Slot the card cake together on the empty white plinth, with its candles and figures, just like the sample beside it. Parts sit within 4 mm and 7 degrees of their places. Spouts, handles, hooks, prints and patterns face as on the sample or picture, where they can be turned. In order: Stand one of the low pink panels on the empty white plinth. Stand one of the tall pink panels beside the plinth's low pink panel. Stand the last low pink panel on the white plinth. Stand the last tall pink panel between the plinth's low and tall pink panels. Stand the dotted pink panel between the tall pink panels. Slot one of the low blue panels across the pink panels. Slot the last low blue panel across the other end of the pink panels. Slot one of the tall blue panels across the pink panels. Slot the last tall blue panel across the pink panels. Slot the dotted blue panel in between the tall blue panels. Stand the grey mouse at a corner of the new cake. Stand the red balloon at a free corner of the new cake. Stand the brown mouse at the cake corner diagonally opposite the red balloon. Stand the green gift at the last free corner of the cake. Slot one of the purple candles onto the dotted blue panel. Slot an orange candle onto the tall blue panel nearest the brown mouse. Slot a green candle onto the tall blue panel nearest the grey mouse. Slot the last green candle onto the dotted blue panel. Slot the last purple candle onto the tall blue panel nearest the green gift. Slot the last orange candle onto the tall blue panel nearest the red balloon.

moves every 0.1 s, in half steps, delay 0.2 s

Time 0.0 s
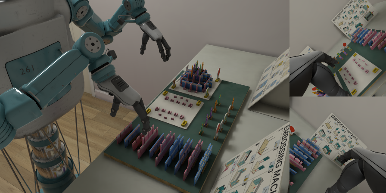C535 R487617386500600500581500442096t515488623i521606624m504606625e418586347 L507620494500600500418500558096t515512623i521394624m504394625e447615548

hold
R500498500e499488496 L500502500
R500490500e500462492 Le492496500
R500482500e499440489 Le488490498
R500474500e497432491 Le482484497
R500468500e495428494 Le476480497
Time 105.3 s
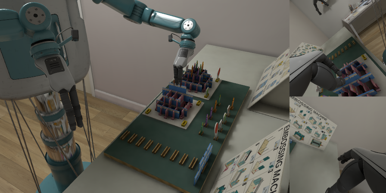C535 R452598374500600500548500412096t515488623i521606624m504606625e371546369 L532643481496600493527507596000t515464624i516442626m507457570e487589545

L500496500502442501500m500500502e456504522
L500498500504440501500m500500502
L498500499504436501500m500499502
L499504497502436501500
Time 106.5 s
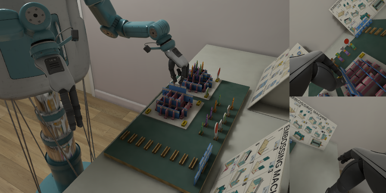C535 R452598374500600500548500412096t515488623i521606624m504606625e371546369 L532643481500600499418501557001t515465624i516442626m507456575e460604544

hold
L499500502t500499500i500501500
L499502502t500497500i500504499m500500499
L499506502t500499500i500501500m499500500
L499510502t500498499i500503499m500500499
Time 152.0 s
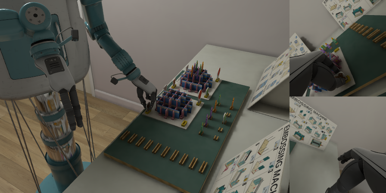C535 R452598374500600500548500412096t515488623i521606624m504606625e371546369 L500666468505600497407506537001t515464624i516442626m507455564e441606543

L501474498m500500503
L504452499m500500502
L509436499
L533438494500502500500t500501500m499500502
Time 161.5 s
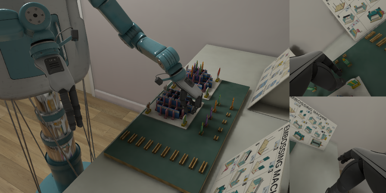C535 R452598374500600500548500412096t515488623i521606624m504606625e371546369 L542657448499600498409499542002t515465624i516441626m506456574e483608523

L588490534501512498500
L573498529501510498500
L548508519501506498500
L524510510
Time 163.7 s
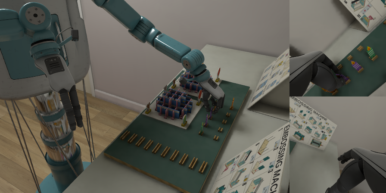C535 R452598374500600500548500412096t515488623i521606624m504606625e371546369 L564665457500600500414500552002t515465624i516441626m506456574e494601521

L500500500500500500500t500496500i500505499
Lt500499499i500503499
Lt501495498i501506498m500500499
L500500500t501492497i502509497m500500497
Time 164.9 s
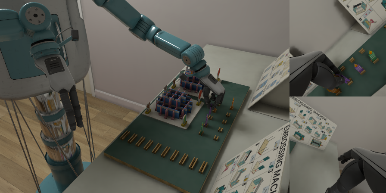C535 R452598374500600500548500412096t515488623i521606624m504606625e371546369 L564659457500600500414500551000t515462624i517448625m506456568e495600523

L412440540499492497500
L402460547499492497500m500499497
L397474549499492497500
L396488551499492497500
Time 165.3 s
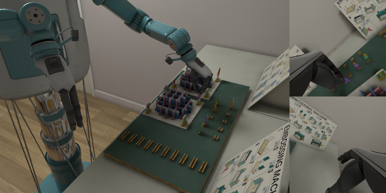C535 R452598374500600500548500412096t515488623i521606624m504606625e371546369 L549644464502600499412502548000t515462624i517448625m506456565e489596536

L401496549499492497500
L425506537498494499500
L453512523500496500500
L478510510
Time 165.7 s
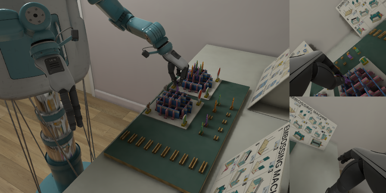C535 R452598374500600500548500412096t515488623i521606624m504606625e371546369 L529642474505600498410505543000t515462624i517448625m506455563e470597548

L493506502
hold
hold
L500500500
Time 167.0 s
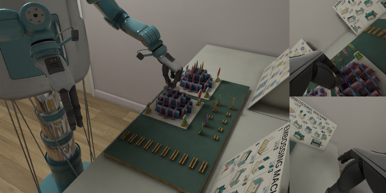C535 R452598374500600500548500412096t515488623i521606624m504606625e371546369 L525646476503600497411504545000t515462624i517448625m506455563e464597551

L499514502
L497516501
L497516501
L499518502502500501500
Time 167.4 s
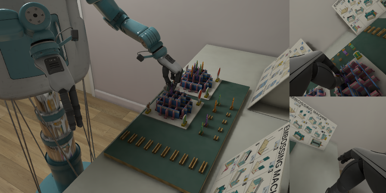C535 R452598374500600500548500412096t515488623i521606624m504606625e371546369 L526648476503600497411504545000t515461624i517448625m506455563e464597551

L499520502
L499522504
hold
L500500500500500500500
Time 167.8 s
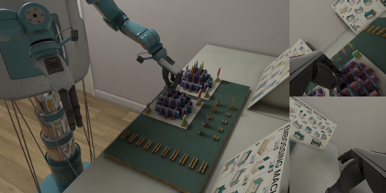C535 R452598374500600500548500412096t515488623i521606624m504606625e371546369 L526649476504600497411505545000t515461624i517448625m506455563e463598550

L499500502
hold
L499504502
hold
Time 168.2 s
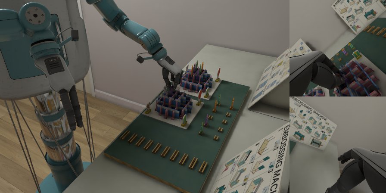C535 R452598374500600500548500412096t515488623i521606624m504606625e371546369 L526649476504600497411505546000t515461624i517448625m506455563e463598550

hold
L499504502
L497500503496500499500t501488496i502513495
L496496505494498494500t501487495
L494490505490498491500i502514494
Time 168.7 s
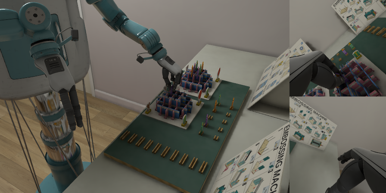C535 R452598374500600500548500412096t515488623i521606624m504606625e371546369 L526649476504600497411505545000t515461624i517448625m506455563e463598550

L497492503490500491500
L499500502i503514494
L500508500
L501510498
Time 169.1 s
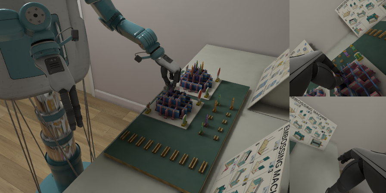C535 R452598374500600500548500412096t515488623i521606624m504606625e371546369 L525648476509599491411512544000t515461624i516448625m506455563e458598552

L501510498
L500512500
L499512502
L499512502t503488496i500513495
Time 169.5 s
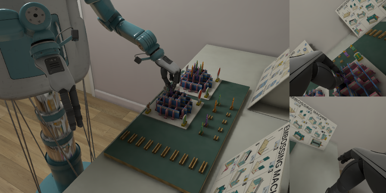C535 R452598374500600500548500412096t515488623i521606624m504606625e371546369 L525649476510599491411513545000t514460623i519449625m506455563e457598551

hold
hold
hold
L500502500t504490497i502512495
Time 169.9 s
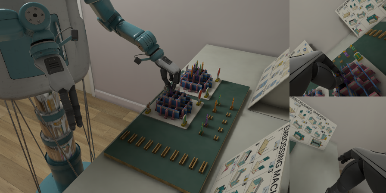C535 R452598374500600500548500412096t515488623i521606624m504606625e371546369 L525650476510599490412514545000t514460623i518448626m506455563e456599551

L500494500500500500500t504491497i502511496
L500494500t504492497i502510496
Lt503492498i501509497
Li501509497
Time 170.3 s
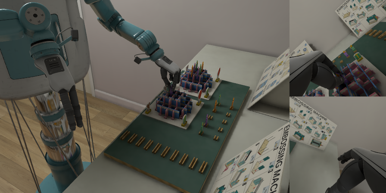C535 R452598374500600500548500412096t515488623i521606624m504606625e371546369 L525649476510599490412513545000t515461624i517448626m506455563e457599551

Li501508497
Lt502493498
L499496502499496497500t503487495i502513495m500500501
L499492504495490494500t504481492i504519491
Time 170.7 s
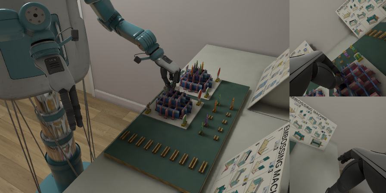C535 R452598374500600500548500412096t515488623i521606624m504606625e371546369 L525649476510599490412514545000t515461624i517448626m506455563e456598551

L497492503492486493500i504520491
L497498501t504481492
L500506500i504520491m500500499
L500510500
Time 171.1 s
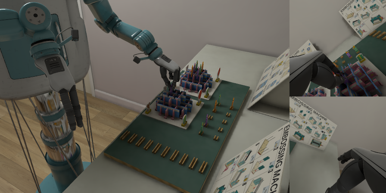C535 R452598374500600500548500412096t515488623i521606624m504606625e371546369 L525647476514598488410517539000t515460624i517448625m506455564e452600550

L500510500
L500510500
L500510500
L500510500
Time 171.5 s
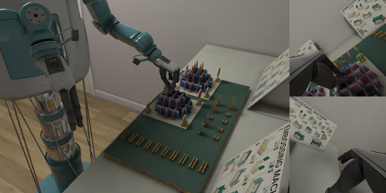C535 R452598374500600500548500412096t515488623i521606624m504606625e371546369 L525649476515598487409518538000t515460623i516448626m506455563e450601549

L500512500
hold
hold
L499502502t503484494i504519492
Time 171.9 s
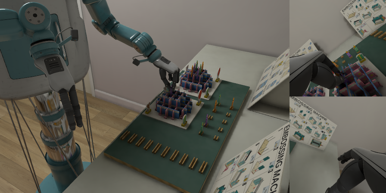C535 R452598374500600500548500412096t515488623i521606624m504606625e371546369 L525649476515598487409519538000t515459623i516448626m506455563e450602549

L500494500500500500500t503487495i503516493
L500494500t502489496i502514494
Lt502490497i502512496
Lt502491497i502511496
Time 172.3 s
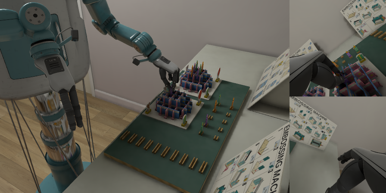C535 R452598374500600500548500412096t515488623i521606624m504606625e371546369 L525649476515598487409519538000t515460623i516448626m506455563e450601549

Li502510496
Lt502492497
L500496500498502499500t503486495i503515494m500500501
L499492502497504497500t504479491i504522490
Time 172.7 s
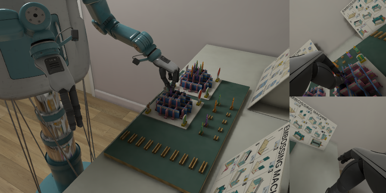C535 R452598374500600500548500412096t515488623i521606624m504606625e371546369 L525648476515598487409519538000t515461624i517448626m506455563e450601549

L501492503497504497500t503478491i503523489
L499500502t504479491i502523489
L500506500500502500500m500500499
L500510500i504522489
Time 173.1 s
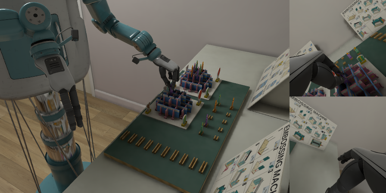C535 R452598374500600500548500412096t515488623i521606624m504606625e371546369 L525648476516598485410521539000t515460624i518449626m506455563e450600550

L500510500
L500510500
L500512500
L500512500
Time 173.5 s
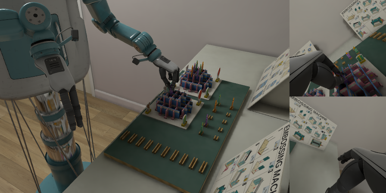C535 R452598374500600500548500412096t515488623i521606624m504606625e371546369 L525649476516598485411521540000t514460624i517449625m506455563e450600550

hold
hold
L500502500t506481492i504520491
L500494500500500500500t506485494i503516493
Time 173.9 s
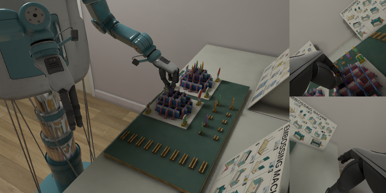C535 R452598374500600500548500412096t515488623i521606624m504606625e371546369 L525649476516597485411521540000t514460623i517449625m506455563e449600550

L500492500t505487495i502514494
Lt505489496i502512495
Lt504490497i502511496
Lt503491497i502510496
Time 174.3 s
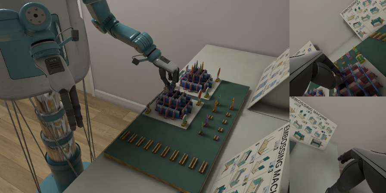C535 R452598374500600500548500412096t515488623i521606624m504606625e371546369 L525649476516598485411521540000t515460624i516448625m506455563e449600550

Li502510497
L500502500t503487495i503514494m500500501
L500504500t503484493i503518492
L500504500t503483493i502519492
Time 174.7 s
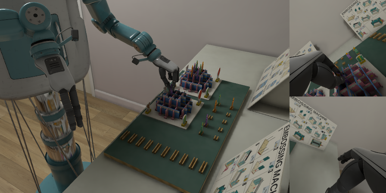C535 R452598374500600500548500412096t515488623i521606624m504606625e371546369 L525648476516597485411521540000t516460624i517448626m506455563e449600550

L500506500m500500499
L500506500m500500499
L500508500
L500510500
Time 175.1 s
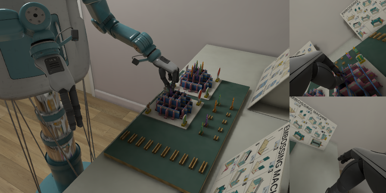C535 R452598374500600500548500412096t515488623i521606624m504606625e371546369 L525649476516597485411521540000t516460624i518449626m506455563e449600550

L500510500
L499512502
L501514503
L501516503
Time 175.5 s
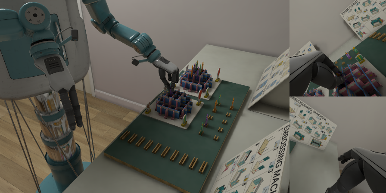C535 R452598374500600500548500412096t515488623i521606624m504606625e371546369 L525649476517597484411522540000t516460623i518449626m506455563e449601550

hold
hold
hold
L501514503499500502500
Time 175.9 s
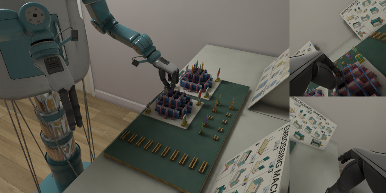C535 R452598374500600500548500412096t515488623i521606624m504606625e371546369 L525650476517597484411522540000t516460623i518449626m506455563e449601550

L501516503497500503500
L501516504497500503500
L501516504497498503500t505483494
L501516503
L501514503
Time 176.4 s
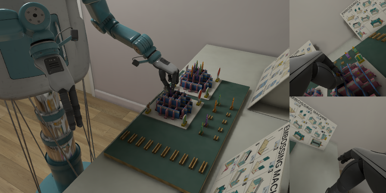C535 R452598374500600500548500412096t515488623i521606624m504606625e371546369 L525651476516597482411522540000t516460623i518449626m506455563e449600550

L501508503501500503500
L501504503
L501504503
L500504500
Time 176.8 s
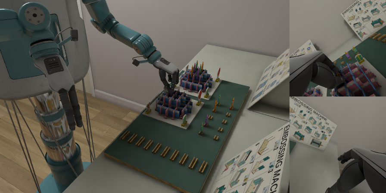C535 R452598374500600500548500412096t515488623i521606624m504606625e371546369 L525651476515597481411521539000t516460624i518448626m506455563e449600550

hold
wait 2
L500500500
hold
hold
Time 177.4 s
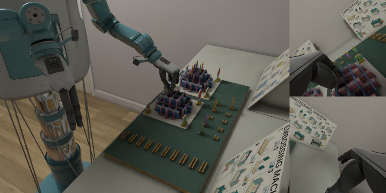C535 R452598374500600500548500412096t515488623i521606624m504606625e371546369 L525651476515597482410521539000t516460624i518448626m506455563e449600550

hold
L500500500
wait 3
Lt504488496i501513495
Lt501496499i500504499
Lt500501500i500499500
Lt500501500i500499500
Lt500501500i500498500
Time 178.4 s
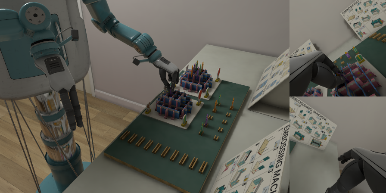C535 R452598374500600500548500412096t515488623i521606624m504606625e371546369 L525650477514597482410521539000t516461624i519448626m506455563e449600550

Lt501501500i500495501
Lt501503499i500494500
Li500493499
hold
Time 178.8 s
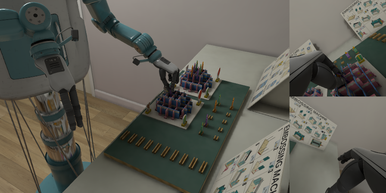C535 R452598374500600500548500412096t515488623i521606624m504606625e371546369 L525650476514597482410521539000t516464625i519448626m506455563e449600550

Lt499500500i498496500m500501505
L500498500t499499501m500501506
L500488500m500500506
L500472500i499501500m500500504
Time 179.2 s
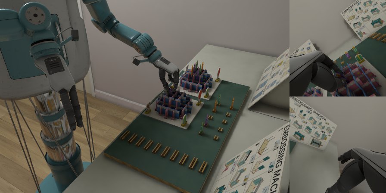C535 R452598374500600500548500412096t515488623i521606624m504606625e371546369 L525650476514597482410521539003t516466624i518441625m506455563e449600550

L500452500m500499504
L504444501m500500502
L515458498502502501500m500500502
L531484495503502503500m500500502
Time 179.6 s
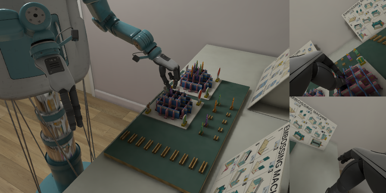C535 R452598374500600500548500412096t515488623i521606624m504606625e371546369 L525645476514597482410521539002t516465625i516441626m506456570e450598552

L560508489507504504500
L584524484510506507500m500500502
L598532482512506508500
L602536482512506508500m500501501
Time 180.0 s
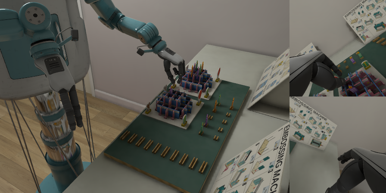C535 R452598374500600500548500412096t515488623i521606624m504606625e371546369 L531640475512598484411518541001t516465625i516441626m506456573e460597552

L602536482512508508500
L602536482510508507500
L598536482510506507500
L589536484510504507500
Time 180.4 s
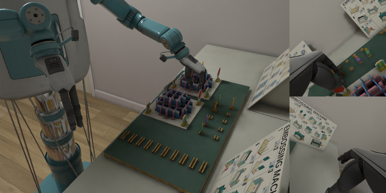C535 R452598374500600500548500412096t515488623i521606624m504606625e371546369 L551648472506600492412509547001t516465625i516441626m506456574e483594544

L566528489507504504500
L541520496506502502500
L517510499
L504504499500500500500
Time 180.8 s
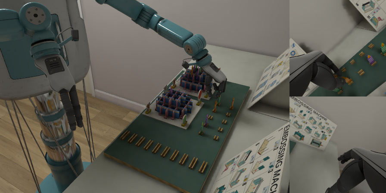C535 R452598374500600500548500412096t515488623i521606624m504606625e371546369 L568654469500600499414501550001t516465625i516442626m506457574e498591532

hold
hold
hold
L500508500
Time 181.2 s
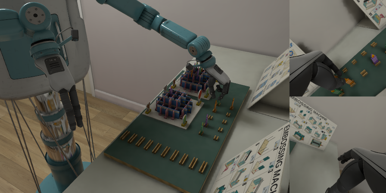C535 R452598374500600500548500412096t515488623i521606624m504606625e371546369 L571656468500600500414500551001t516465625i516442626m506457574e500591530

L500518500
L500530500
L500536500
L500534500
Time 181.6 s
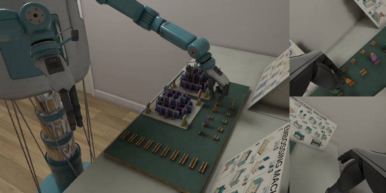C535 R452598374500600500548500412096t515488623i521606624m504606625e371546369 L571659468500600500414500551001t516465625i516442626m506457574e500591529

L500526500
L500514500
hold
hold
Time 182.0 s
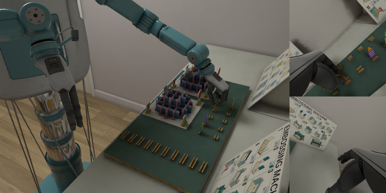C535 R452598374500600500548500412096t515488623i521606624m504606625e371546369 L571665468500600500414500551001t516465625i516442626m506457574e499594526

Lt499497500i500503500
Lt499494500i500505500
Li501506500
Lt500494500i501506500
Lt501496499i501505499
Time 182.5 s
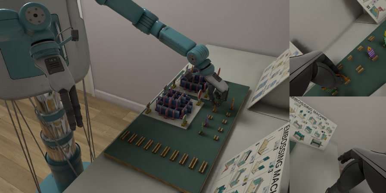C535 R452598374500600500548500412096t515488623i521606624m504606625e371546369 L571665468500600500414500551000t515462625i516444626m506457574e499594526

Lt501493497i501508497m500500497
Lt501491496i501508496
L500498500i501506497m500500497
L500494500i501504498m500500497
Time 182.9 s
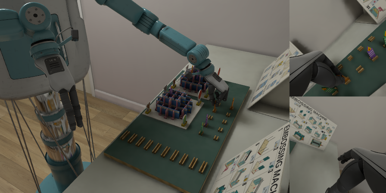C535 R452598374500600500548500412096t515488623i521606624m504606625e371546369 L571665468500600500414500551000t515462625i517449626m506457573e499594526

L498490499t501490497m500500497
L494480500
L485468502m500500497
L461454503501498498500
